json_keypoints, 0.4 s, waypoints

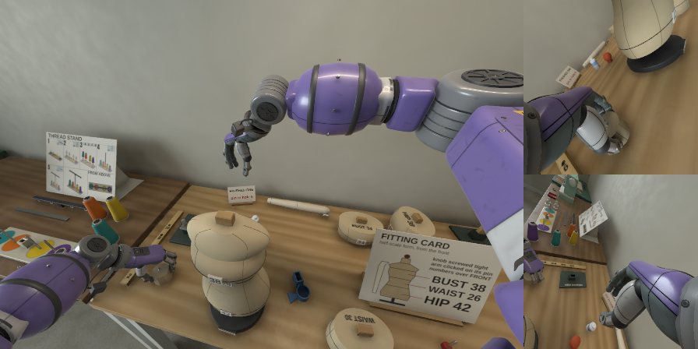R 574 -142 363, 0 0 -100, 94 34 0, 40, tips 15 20 124, 24 74 125, 6 75 125, -10 40 66. L 562 151 32, 0 -2 -100, -26 97 -2, 46, tips 15 -18 124, 24 -78 125, 6 -79 125, -10 -40 63. Base. Camera 144 -34 646, 76 -31 -57, -38 -93 0
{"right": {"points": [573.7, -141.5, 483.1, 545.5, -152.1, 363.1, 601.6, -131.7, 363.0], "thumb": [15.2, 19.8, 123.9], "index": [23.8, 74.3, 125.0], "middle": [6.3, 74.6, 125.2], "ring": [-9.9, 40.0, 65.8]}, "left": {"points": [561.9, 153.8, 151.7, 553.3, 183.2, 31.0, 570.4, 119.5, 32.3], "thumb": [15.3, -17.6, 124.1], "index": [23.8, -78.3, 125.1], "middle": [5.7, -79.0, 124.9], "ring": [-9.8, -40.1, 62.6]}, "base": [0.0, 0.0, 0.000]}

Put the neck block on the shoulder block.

{"right": {"points": [573.5, -141.4, 483.3, 545.5, -152.0, 363.4, 601.4, -131.6, 363.3], "thumb": [15.3, 19.5, 124.0], "middle": [7.0, 74.4, 125.2], "ring": [-9.9, 39.9, 65.8]}, "left": {"points": [553.7, 160.8, 236.7, 543.9, 182.2, 116.3, 564.6, 135.3, 117.2], "thumb": [17.2, -43.6, 118.1], "index": [22.6, -63.5, 123.1], "middle": [5.9, -64.2, 121.9], "ring": [-9.8, -41.2, 57.6]}, "base": [-0.2, -0.1, 0.000]}
